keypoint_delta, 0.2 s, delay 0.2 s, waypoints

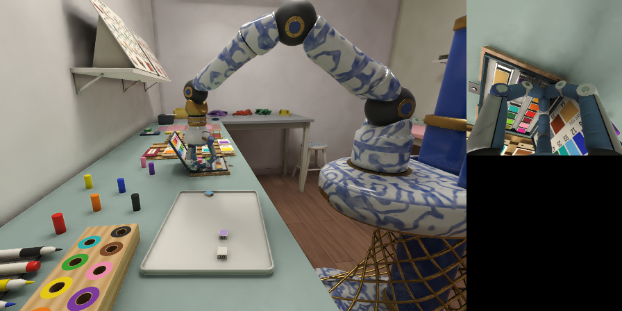R -116 259 708, 0 100 0, -100 0 -5, 1, tips 0 -9 131, 7 4 131, -7 4 131. Base. Camera 277, 0 29 96, 100 0 0

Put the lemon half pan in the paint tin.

R500514501505500499496500499t500499502i501501502m498502502 B500500500
